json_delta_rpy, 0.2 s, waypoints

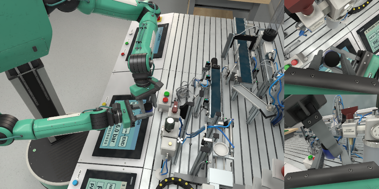R 486 369 201, 29 95 -9, 96 -29 -1, 38. L 490 369 223, 35 -2 -94, -4 -100 1, 48. Camera 944 33 1017, -52 35 -78, 56 83 0

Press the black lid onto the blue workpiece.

{"right": {"position": {"x": -0.6, "y": -0.1, "z": 1.1}, "rotation": {"roll": 0.2, "pitch": -0.2, "yaw": 0.0}, "grip": 0.26}, "left": {"position": {"x": -0.3, "y": 0.7, "z": 3.8}, "rotation": {"roll": 0.6, "pitch": 0.0, "yaw": 0.1}, "grip": 0.49}}
